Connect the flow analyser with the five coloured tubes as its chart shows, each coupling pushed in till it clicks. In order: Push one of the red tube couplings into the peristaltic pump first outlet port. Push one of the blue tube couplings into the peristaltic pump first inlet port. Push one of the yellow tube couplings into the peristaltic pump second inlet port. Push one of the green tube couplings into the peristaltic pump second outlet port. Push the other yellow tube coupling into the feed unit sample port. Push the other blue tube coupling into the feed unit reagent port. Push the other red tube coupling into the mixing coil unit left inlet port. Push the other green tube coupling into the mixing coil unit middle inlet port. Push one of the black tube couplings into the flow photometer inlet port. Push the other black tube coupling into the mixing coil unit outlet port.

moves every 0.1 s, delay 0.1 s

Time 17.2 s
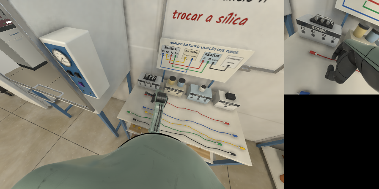C552 R527675381475596514548500588012t522534629i524579630m508552590r487548580e513661270

R467511529
R474511523
R482510516
R491506508
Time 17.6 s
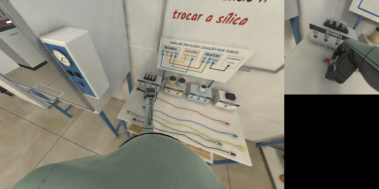C552 R512680393475596514548500588012t522534629i524579630m508552590r487548580e509659277

hold
hold
hold
R505504506500499501500
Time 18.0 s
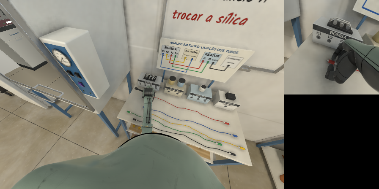C552 R510681395474596514548500588012t522534629i524579630m508552590r487548580e509658278

R509508512500498501500
R508512510
R504514504t500501500i500499500
R501511501t500504500i500496500
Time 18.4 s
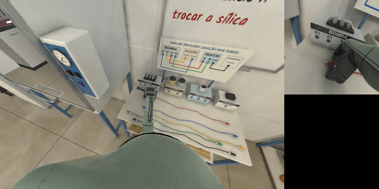C552 R512685398473595513547501588012t522534629i524579630m508552590r487548580e510658280

R500508500
Rt500503500i500496500
R500505500i500496501
Rt499502501i500496501
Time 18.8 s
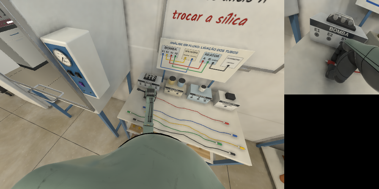C552 R513687399473595514547500588008t523537628i524575630m508552590r487548580e510658281

Rt499502501i500496501
Rt499503500i500495500
Rt499503500i500495500
Rt499500501i500499500
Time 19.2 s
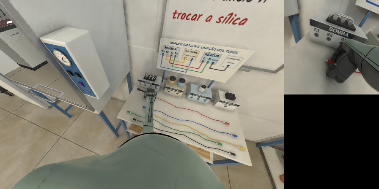C552 R513687399473595514547500588003t523539628i524570631m508552590r487548580e510658280

Rt500501500i501498499m500500499r500500499
R500504499t500506497i501494496m500500497r500500497
R500497500499504502500t501515493i503486491m500500496r500500496
R501489500498508504500t503523488i505478486m500500496r500500496
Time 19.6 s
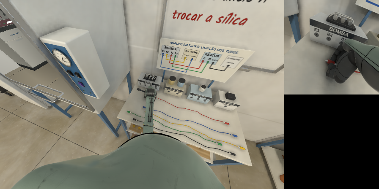C552 R513687399473595514547500588001t523540627i525568630m508552588r487548579e510658280

R501485500498511506500t503523487m500500496r500500496
R501489500497514507500t503520490i503481490m500500496r500500497
R500492500496515508500t503517492i503485492m500500496r500500497
R500493500495515508500t503520490i504482490m500500496r500501497
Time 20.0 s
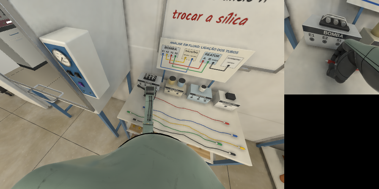C552 R513683399468593516561508579000t522541627i525567629m508552583r487548574e510657282

R501493501495515507500t504523487i504480487m500500496r500501497
R502494501496515507500t504525485i505478485m500500497r500501497
R502495500496515508500t505526484i506477484m500501497r500501497
R502495501495515508500t505524485i505478485r500501498
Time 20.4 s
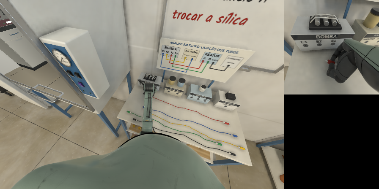C552 R513680399460590519576521562000t522542628i525567630m508553578r487549570e509655286

R502495502495514507500t504521488i504481488m500501498r500501498
R503496502495514507500t503517491i503485491m500501498r500501498
R503496503496515507500t502513494i502488494m500501498r500502498
R503497503496515507500t502512494i501489494r500502499
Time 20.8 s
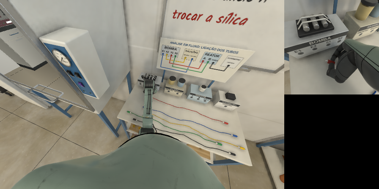C552 R514677400454586522585534541000t522542628i525567630m508554575r486551567e510653292

R504498503495515508500i502489494m500500501r500501500
R504499503495515508500r500500501
R504499504496515507500
R504500503496515507500t503514493i503488493
